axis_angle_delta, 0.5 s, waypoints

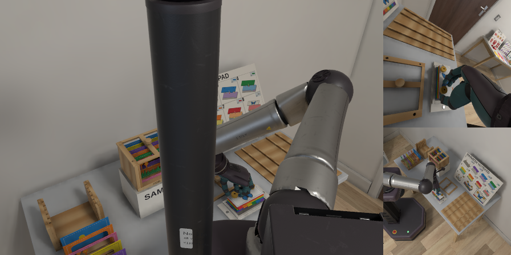R 441 77 59, 0 0 -100, 26 -97 0, 29, tips 15 25 124, 24 69 126, 6 69 125, -10 41 64, -21 40 57. Base. Camera -286 121 811, 81 10 -57, 12 -99 -1

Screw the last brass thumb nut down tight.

position: 0.0 0.0 0.4; rotation: 0.00 0.01 1.00 45.2; gripper: 2.9; thumb: 0.0 0.0 0.0; index: 0.0 0.0 0.0; middle: 0.0 0.1 0.0; ring: 0.0 0.0 0.3; little: 0.0 -0.1 0.3
base: 0.0 0.0 0.0
